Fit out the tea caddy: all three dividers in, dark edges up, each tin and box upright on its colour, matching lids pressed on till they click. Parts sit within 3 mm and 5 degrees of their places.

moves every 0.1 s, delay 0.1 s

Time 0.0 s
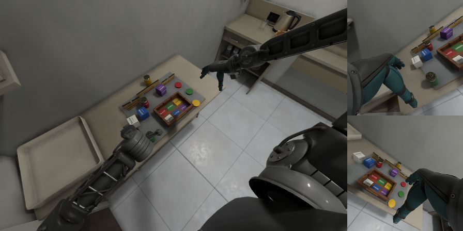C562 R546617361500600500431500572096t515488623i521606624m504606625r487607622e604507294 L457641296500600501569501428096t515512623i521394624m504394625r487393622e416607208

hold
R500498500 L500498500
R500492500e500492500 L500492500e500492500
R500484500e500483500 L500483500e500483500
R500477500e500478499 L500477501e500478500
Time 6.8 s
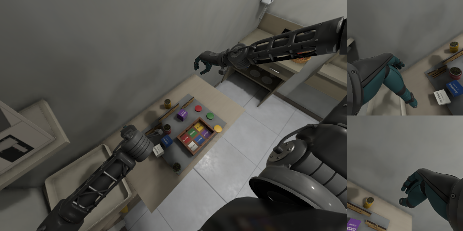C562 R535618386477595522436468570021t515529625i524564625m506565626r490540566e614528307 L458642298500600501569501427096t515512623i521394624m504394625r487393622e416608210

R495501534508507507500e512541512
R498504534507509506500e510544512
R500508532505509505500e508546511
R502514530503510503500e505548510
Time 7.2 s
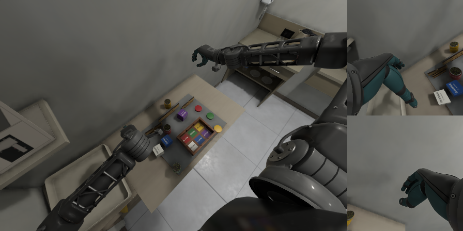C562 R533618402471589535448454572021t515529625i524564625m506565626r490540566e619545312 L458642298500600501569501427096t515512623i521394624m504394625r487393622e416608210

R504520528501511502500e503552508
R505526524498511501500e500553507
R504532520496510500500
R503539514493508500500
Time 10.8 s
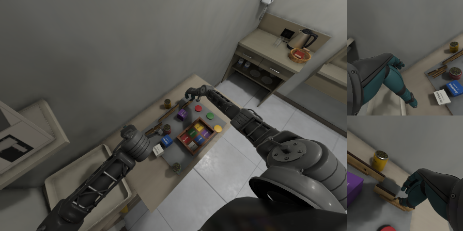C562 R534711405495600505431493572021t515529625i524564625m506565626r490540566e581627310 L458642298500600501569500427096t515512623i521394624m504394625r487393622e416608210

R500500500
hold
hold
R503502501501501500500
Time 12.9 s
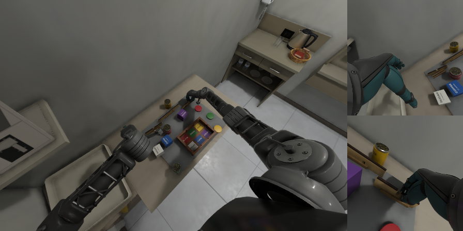C561 R536719406494600506432492573004t515537625i524557625m506555626r490540566e572627312 L458642298500600501569500427096t515512623i521394624m504394625r487393622e416608210

Rt500503499i500500499m500498499
Rt500511498i499498499m500495499r500500499
Rt501517495i498496498m500493497r500500497
Rt502517494i498493497m499492496
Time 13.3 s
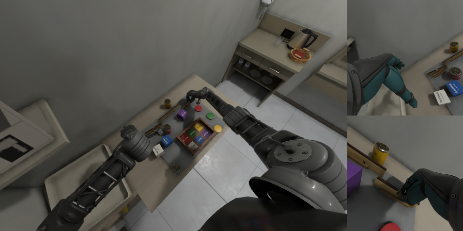C562 R536719405494600506432492573003t515538624i524555625m506555626r490540566e572627312 L458642298500600501569500427096t515512623i521394624m504394625r487393622e416608210

R500499500i498492497r500500497
R500492500m499491496r500500497
R500484500r500500497
R501473498r500500497
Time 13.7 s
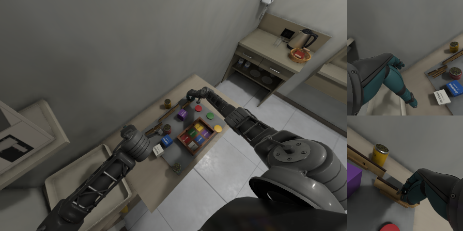C562 R536717406494600506432492573001t515538624i523555625m506555625r490541561e574627311 L458642298500600501569500427096t515512623i521394624m504394625r487393622e416608210

R501463494500498500500
R501461484499491500500t501515495r500501497
R500465473499485500500
R498475467499482501500
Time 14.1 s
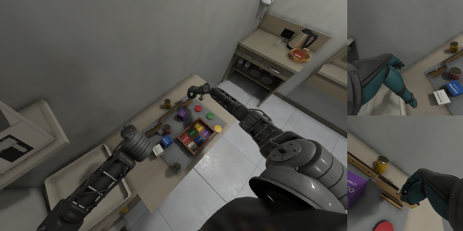C561 R537703402494600505428492569001t515538624i523555625m506554625r490541559e590627307 L458642298500600501569500427096t515512623i521394624m504394625r487393622e416608210

R498485466499481501500r500501499
R498491466498481501500
R499494467498481501500
R499498467499481501500r499501499
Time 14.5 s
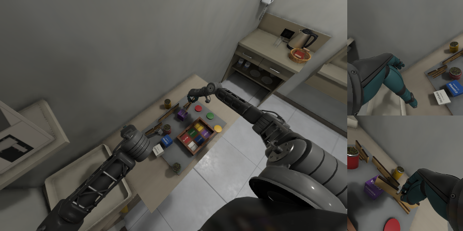C562 R536695388493600503412493547001t515538624i523555625m506554625r490542557e603624303 L458642298500600501569500427096t515512623i521394624m504394625r487393622e416608210

R499500467499481500500
R499501466499481500500
R499502467499481500500
R499503467498481500500
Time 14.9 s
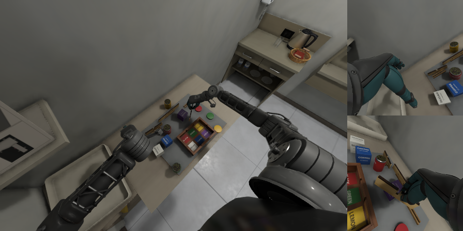C561 R535695371493600500402493516001t515538624i523555625m506554625r489543556e608623299 L458642298500600501569500427096t515512623i521394624m504394625r487393622e416608210

R499504467498481501500
R499504467499481501500
R499504466499481500500
R499504467499481500500
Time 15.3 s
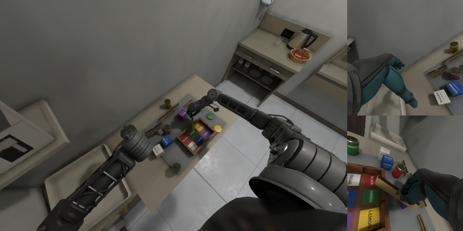C562 R534696356493600496401493487001t515538624i523555625m506554625r489543556e611623297 L458642298500600501569500427096t515512623i521394624m504394625r487393622e416608210

R498505468499481500500
R498505467499481500500
R499505467499482500500
R499506467499482500500
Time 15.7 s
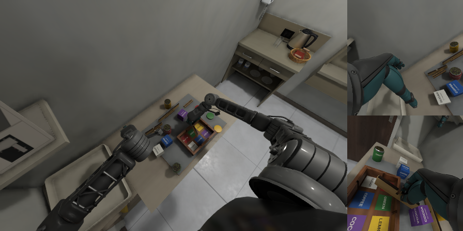C562 R533698344495600494407493463001t515538624i523555625m506554625r489543556e612622296 L458642298500600501569500427096t515512623i521394624m504394625r487393622e416608210

R499507468499482500500
R498508474499485500500
R499509482499489500500
R500506490499494500500t500515494i499492497m500491495
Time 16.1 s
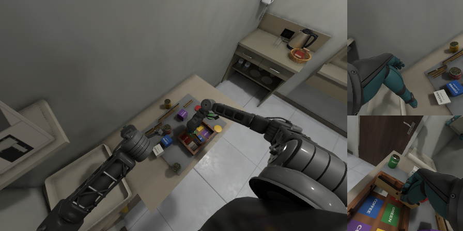C562 R532702329497600492421493439001t515538624i523555625m506554625r489543556e612623295 L458642298500600501569500427096t515512623i521394624m504394625r487393622e416608210

R500503495499497500500
hold
hold
R500500500
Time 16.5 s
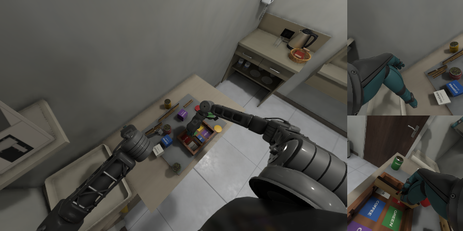C562 R533703327497600491424492436001t515538624i524555625m506554625r489543556e611624295 L458642298500600501569500427096t515512623i521394624m504394625r487393622e416608210

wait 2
R499502500500498499500
R499503500501496498500
R499504499
R500504499
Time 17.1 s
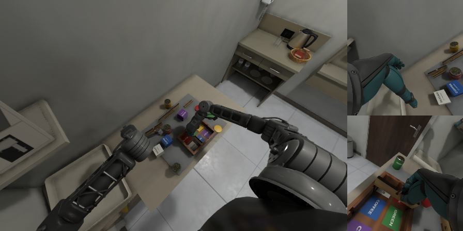C562 R532704327499600492426494433001t515538624i524555625m506554625r489543556e610624296 L458642298500600501569501427096t515512623i521394624m504394625r487393622e416608210

R500504500
R499504501
hold
hold
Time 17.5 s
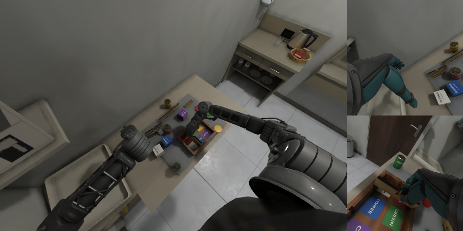C562 R532706327499600492426494433001t515538624i524555625m506554625r489543556e609625296 L458642298500600501569500427096t515512623i521394624m504394625r487393622e416608210

hold
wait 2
R500501501499499500500
R500502501
R500503500500499501500
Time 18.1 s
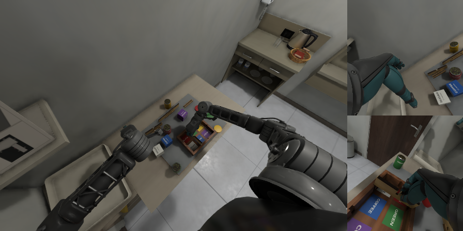C562 R532707327499600491427493432001t515538624i524555625m506554625r489543556e608625296 L458642298500600501569500427096t515512623i521394624m504394625r487393622e416608210

R501505499502500501500
R501509499503500502500
R501512499502500502500
R501515499501500502500
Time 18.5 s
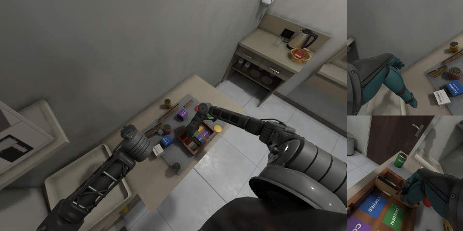C561 R532710327497600494427494432001t515538624i524555625m506554625r489543556e608626295 L458642298500600501569500427096t515512623i521394624m504394625r487393622e416608210

R500516499
R499513500
R499509500
R500504501
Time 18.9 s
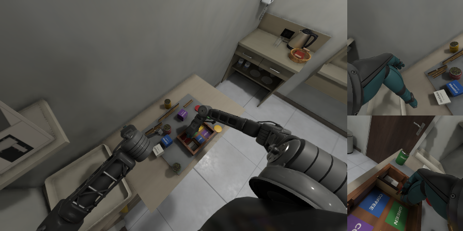C562 R532715327496600494427493432001t515538624i524555625m506554625r489543556e605629294 L458642298500600501569500427096t515512623i521394624m504394625r487393622e416608210

hold
R500500500
hold
hold
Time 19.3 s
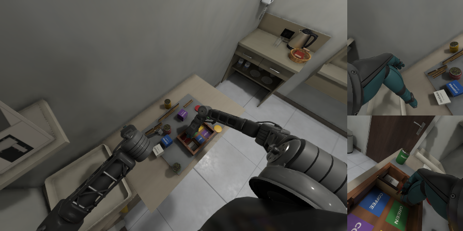C562 R532716327496600494427493432001t515538624i524555625m506554625r489543556e605629293 L458642298500600501569500427096t515512623i521394624m504394625r487393622e416608210

hold
Rt500511496i499495498m499493496 L494498506500503500500
R500499500t500504499i500498499m500498499 L488496513500506500500
Rt500499500i500501500m500501500 L482494519500509500500
R500498501t500497500i500503500m500503500 L480495521500510500500
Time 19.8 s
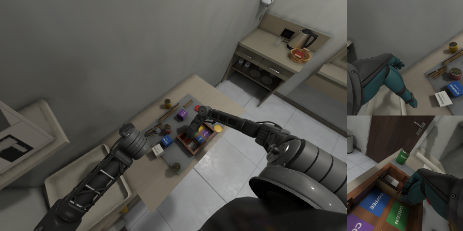C562 R532716327496600494427493432002t515537624i524555625m506554625r489543556e605629293 L455641300500600500565500424096t515512623i521394624m504394625r487393622e415607210

Rt500496500i500505500m500505500 L482501518500508500500
R500497500t500492500i500509500m500510500r500498504 L488507513501506500500
R501492499t500495500i500507500m500507500r500499505 L494506507
R499485500500501500500r501499505 L498502502500501500500
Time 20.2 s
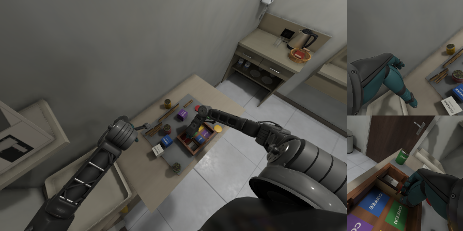C561 R532715327496600494427493432013t515532625i524561625m506560625r489542557e605629294 L448642308500600501555500417096t515512623i521394624m504394625r487393622e414605209

R493479503500506500500r501499505e509491503
R486478504500511500500r500499505
R480482506500515500500r500499504
R476488506500517500500
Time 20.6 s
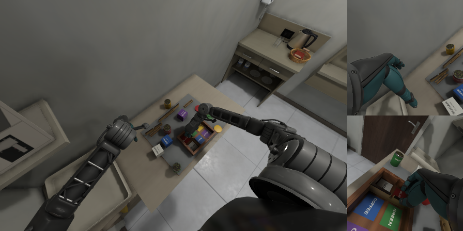C561 R529707328495600495422493438020t515529624i524565625m506564625r490541564e609626294 L448642309500600501555500416096t515512623i521394624m504394625r487393622e414605209

R475492507500518500500
R476495507501518500500
R476496507501519500500
R475496507500519501500
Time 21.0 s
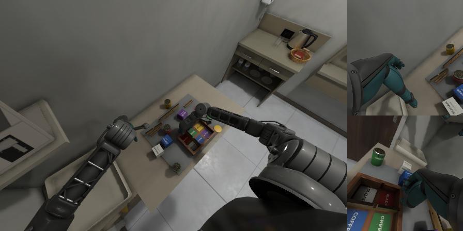C562 R519703331494600497408494461020t515529624i524565625m506564625r490540566e608628293 L448642309500600500555500416096t515512623i521394624m504394625r487393622e414605209

R475496508500518501500
R476497508501518500500
R476498507501518500500
R475498507501518500500
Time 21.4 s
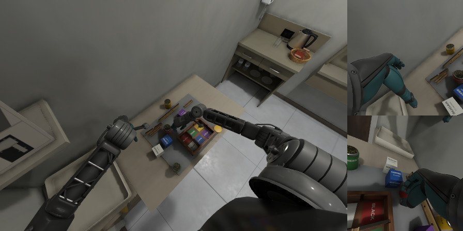C561 R508702335493600498401493488020t515529624i524565625m506564625r490540566e604631291 L448642309500600501555500416096t515512623i521394624m504394625r487393622e414605209

R475498507501519500500
R475498507500519501500
R476498507500519501500
R476499508501518500500
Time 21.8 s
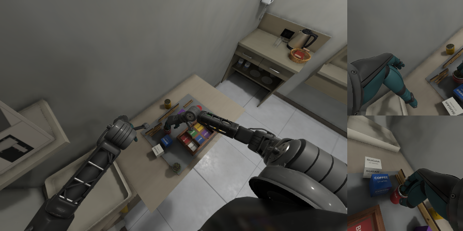C561 R497701338492600500402492516020t515529624i524565625m506564625r490540566e598637287 L448642309500600500555500416096t515512623i521394624m504394625r487393622e414605209

R475499508501518500500
R475499508501519500500
R475501507501519500500
R475502508500518500500
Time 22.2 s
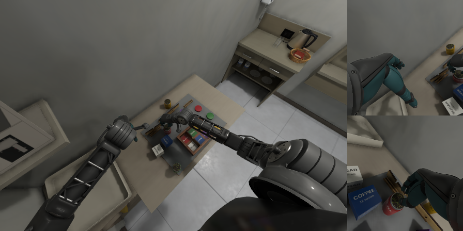C561 R487701342493600503410492543020t515529624i524565625m506564625r490540566e586643281 L448642309500600500555500416096t515512623i521394624m504394625r487393622e414605209

R476503508500518500500
R476504508501519500500e464507486
R475508507501519500500e468503495
R476512508501517500500e472500502
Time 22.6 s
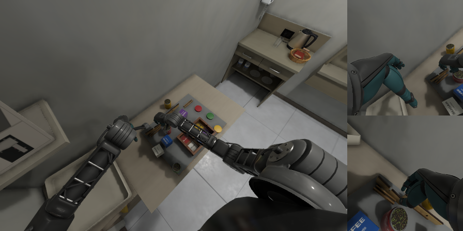C561 R476703345493600504425492566020t515529624i524565625m506564625r490540566e570648274 L448642308500600500555500416096t515512623i521394624m504394625r487393622e414605209

R482516507501513500500e478498506
R489519504501509500500e486497507
R495515501501505500500e494498507
R498507500500502500500e499498506
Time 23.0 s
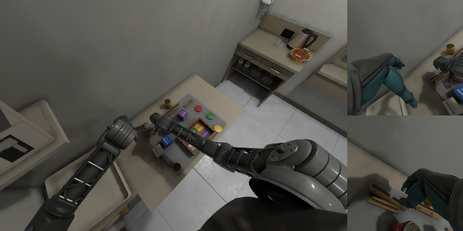C562 R468709348495600506440492580020t515529624i524565625m506564625r490540566e560647276 L448642309500600501555501416096t515512623i521394624m504394625r487393622e414605209

R499502501e502498506
Re503498507
hold
Re504499506
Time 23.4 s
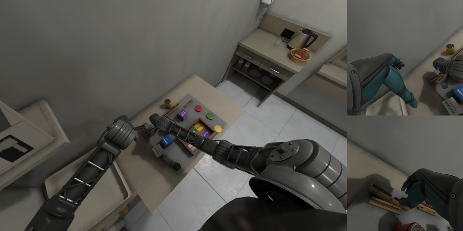C561 R467711348495600506442492581020t515529624i524565625m506564625r490540566e560646279 L448642309500600501555501416096t515512623i521394624m504394625r487393622e414605209

hold
R500500500
L500500500
hold
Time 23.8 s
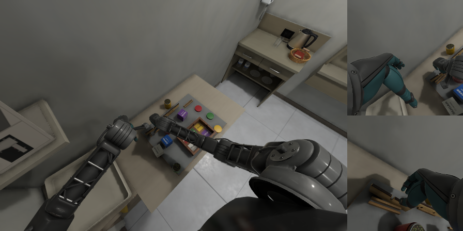C561 R467711348495600506442492581020t515529624i524565625m506564625r490540566e561646280 L448642309500600501555500416096t515512623i521394624m504394625r487393622e414605209

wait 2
R501502497
R502505494
R501510495e503498504
R500514498e502496511
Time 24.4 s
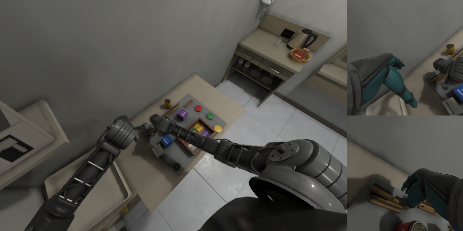C561 R468712346495600506442492581020t515529624i524565625m506564625r490540566e562646279 L448642309500600501555500416096t515512623i521394624m504394625r487393622e414605209

R500517502
R500518500
R500512498
hold
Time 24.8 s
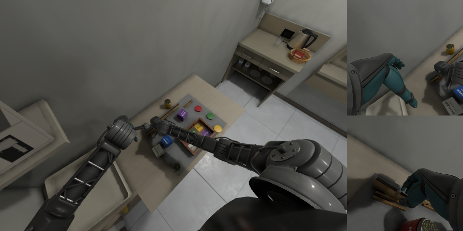C561 R468719346495600506442492581020t515529624i524565625m506564625r490540566e561645282 L448642309500600500555500416096t515512623i521394624m504394625r487393622e414605209

hold
hold
R500500500t500505500i500496500m500496500
hold
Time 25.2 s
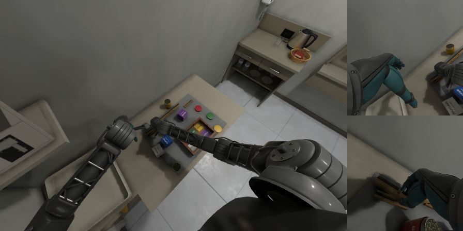C562 R468720346495600506442492581020t515529624i524565625m506564625r490540566e561646282 L448642309500600501555500416096t515512623i521394624m504394625r487393622e414605209

Rt500505500i500495500m500496500
Rt500505500i500495500m500495500
Rt500505500i500495500
Rt500505500i500495500m500495500
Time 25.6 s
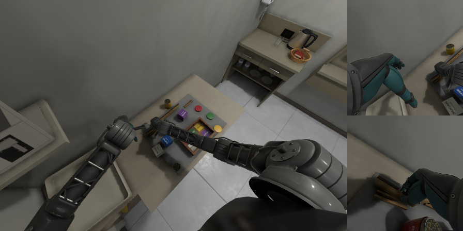C562 R468720346495600506442492581007t515536625i524558625m506558625r490540566e561645282 L448642309500600501555500416096t515512623i521394624m504394625r487393622e414605209

Rt500503500i500495500m500495500
Rt500503498i499499499m500499499
Rt501510496i499497498m500497498r500500498
Rt502516494i498495498m499495497r500500497
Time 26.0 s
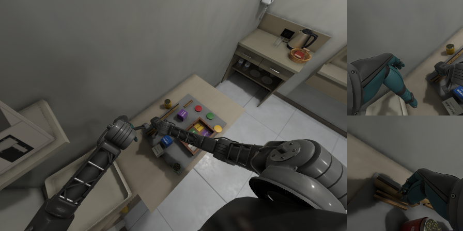C561 R468720346495600506442492581004t515537625i524555626m506555626r490540566e561646282 L448642309500600501555500416096t515512623i521394624m504394625r487393622e414605209

R500499500t502516494i499493497m499493496r500500497
R500492500r500500497
R500483500t501514495r500500497
R500471500r500500497
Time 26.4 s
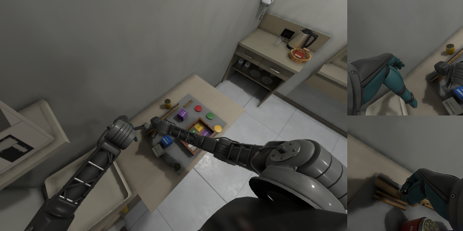C562 R468718346495600506442492581001t515539624i524556625m506556625r490540562e561646282 L448642309500600501555500416096t515512623i521394624m504394625r487393622e414605209

R503462500499501500500r500501497
R513459499499506500500
R523461496500511500500i498493498r500501497
R532473494500515500500
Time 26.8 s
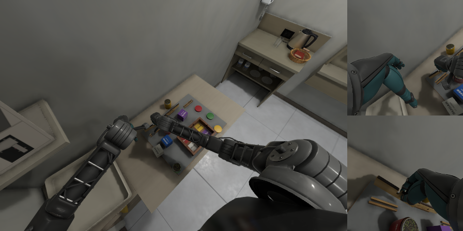C561 R471702346495600506447492584001t515539624i524555625m506556625r490541558e567646281 L448642309500600501555500416096t515512623i521394624m504394625r487393622e414605209

R536485494500518501500e521504480
R537492494500519501500r500501499e519504478
R537496494500519501500e516503477
R537499494500519501500
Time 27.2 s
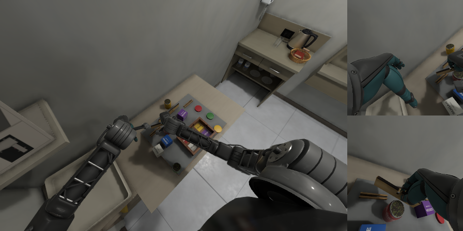C561 R487695343495600507471492595002t515539624i524556625m506556625r490542556e576648273 L448642309500600500555500416096t515512623i521394624m504394625r487393622e414605209

R537500494500519500500
R537501494500519500500
R537502494500519500500e513499483
R537504494500519500500e517497490
